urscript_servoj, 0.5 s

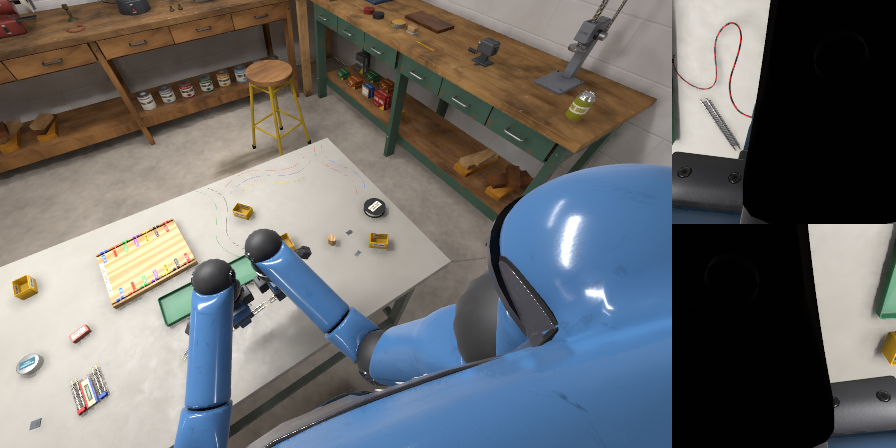R joints -20 9 103 0 -113 -80, 457 -76 101, 0 0 -100, 99 17 0, 15. L joints -27 9 103 0 -112 -53, 439 34 101, 0 0 -100, -98 -18 0, 15. Torso joints 745. Base. Camera 94 -38 843, 52 -31 -80, -51 -86 0
servoj([-0.3529, 0.1613, 1.8009, 0.0027, -1.9653, -1.3901]) # right
rq_move(214) # right
servoj([-0.4715, 0.1599, 1.8036, -0.0031, -1.9623, -0.9235]) # left
rq_move(214) # left
set_torso([0.745])
set_base([0.000, 0.000, 0.0000])

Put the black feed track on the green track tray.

servoj([-0.3723, 0.1671, 1.7955, 0.0031, -1.9653, -1.3701]) # right
rq_move(231) # right
rq_move(230) # left
set_base([0.000, 0.000, -0.0002])
